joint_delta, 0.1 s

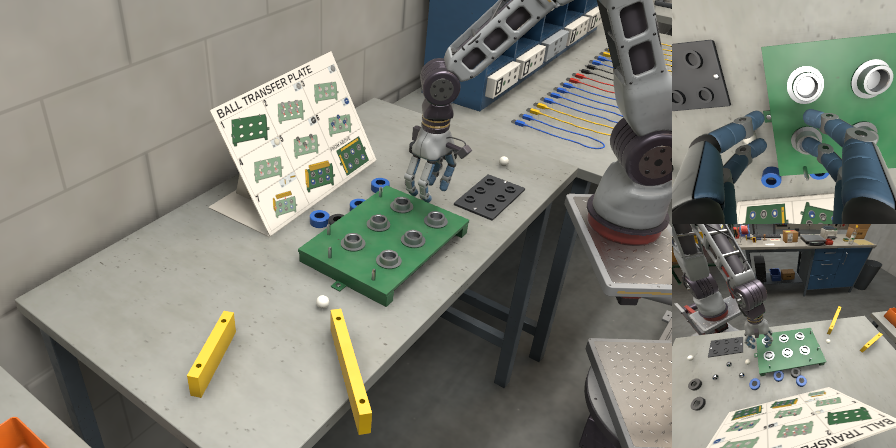R joints 0 18 120 0 43 -49, 751 4 90, 0 0 -100, 65 76 0, 42, tips 18 -29 146, 18 29 146, -18 29 146, -18 -29 146. Torso joints 362. Base. Camera 925 1269 892, 2 -81 -58, -100 -3 1

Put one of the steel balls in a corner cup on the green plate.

R567518472500510458499t500499500i500500500m500500500r500500500 B500500500
